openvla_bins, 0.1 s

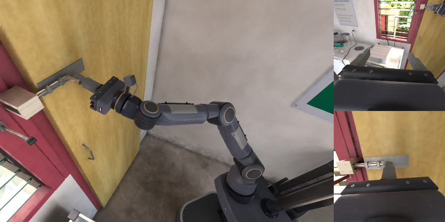R -254 -93 461, -88 -48 -5, 32 -66 68, 0. L 359 556 325, -99 -14 -2, 9 -71 70, 110. Camera 1755, 17 -66 -73

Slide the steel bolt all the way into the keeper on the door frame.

128 129 127 128 128 128 12 128 128 128 128 128 128 255
